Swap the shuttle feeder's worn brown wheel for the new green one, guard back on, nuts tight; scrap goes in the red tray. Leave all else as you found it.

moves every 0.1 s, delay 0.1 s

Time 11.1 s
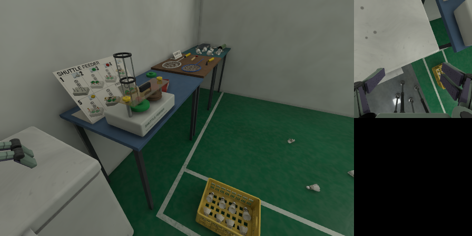C536 R406569291493595532574484565120e418567201

hold
R500497500
R500491500e500491500
R500482500e500482500
R500475500e500476500
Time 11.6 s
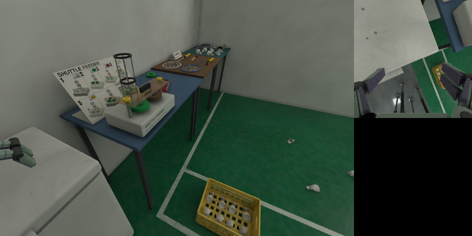C536 R406568291493595532574484565120e418567201

R500474500e500476501
R500478500e500479501
R500482500e500482500
R500483500e500483500
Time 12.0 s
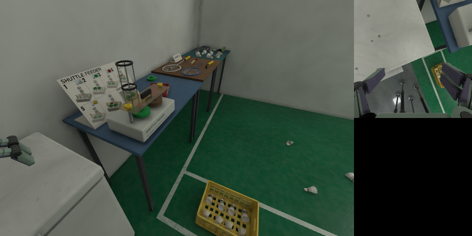C536 R406567291493595532574484565120e418566202

R500486500e500485499
R500493500e500490498
hold
hold
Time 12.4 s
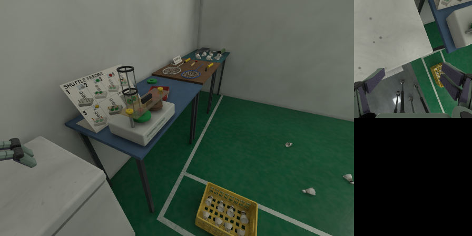C536 R406569291493595532574484565120e418567201

R500500500
hold
hold
B500500497
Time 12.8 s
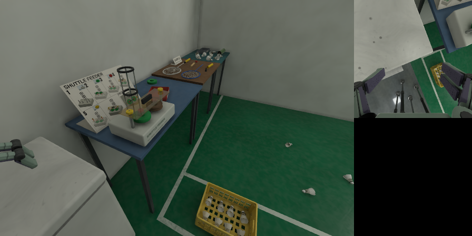C536 R406569291493595532574484565120e418567201

B501499493
B501499487
B501498482
B501498477
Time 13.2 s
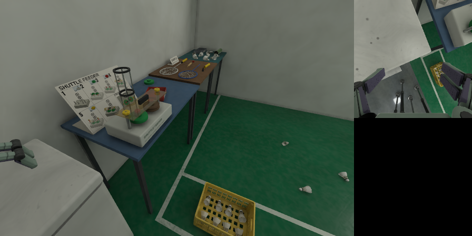C536 R406569291493595532574484565120e418567200

B502497473
B503496467
B503496462
B503496458
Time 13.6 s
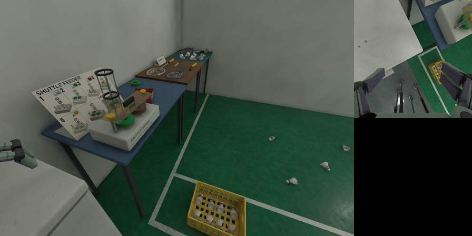C536 R406569291493595532574484565120e418567200

B503495452
B503494448
B503494444
B504494441
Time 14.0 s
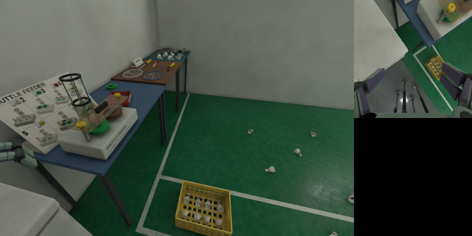C536 R406569291493595532574484565120e418567199

B504494436
B505493433
B505492429
B505492427
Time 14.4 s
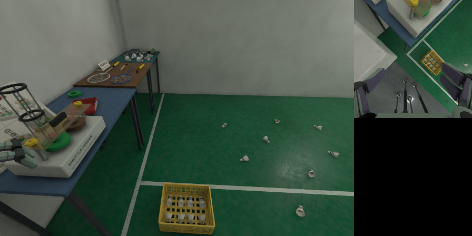C536 R406569291493595532574484565120e418567198

B505492424
B505492422
B505492420
B505491415
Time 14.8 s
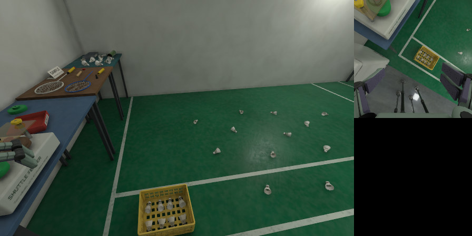C536 R406569291493595532574484565120e418567198

B505491416
B505491415
B506491413
B506490412
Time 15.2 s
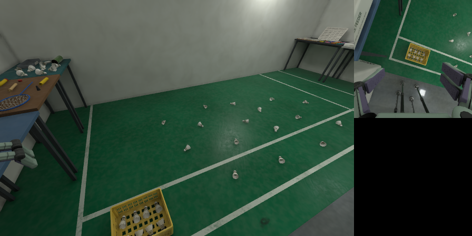C536 R406569291493595531574484565120e418567198

B506490411
B505490410
B505491410
B506491410
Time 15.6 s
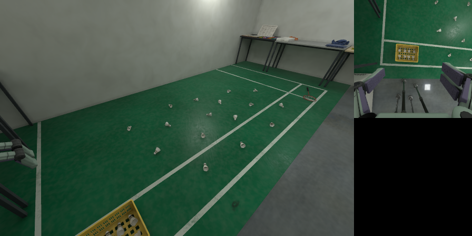C536 R406569291493595531574484565120e418567198

B506491412
B506491412
B505491413
B505491414
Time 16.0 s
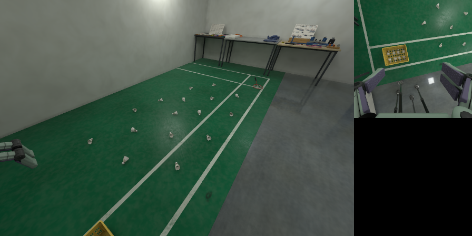C536 R406569291493595531574484565120e418567198

B505491419
B506491419
B505491421
B505492425
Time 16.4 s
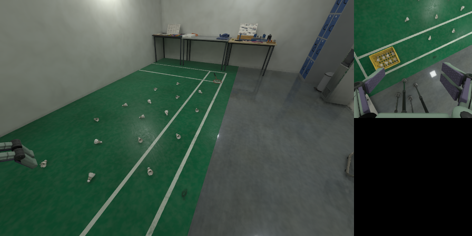C536 R406569291493595531574484565120e418567198

B505492427
B505493430
B504493433
B504494438
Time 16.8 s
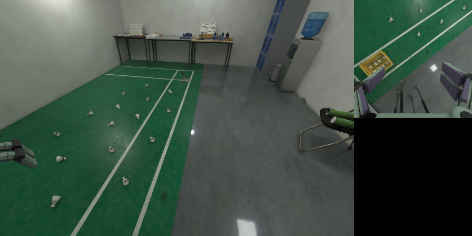C536 R406569291493595531574484565120e418567198

B504494441
B504494446
B503495449
B503495454
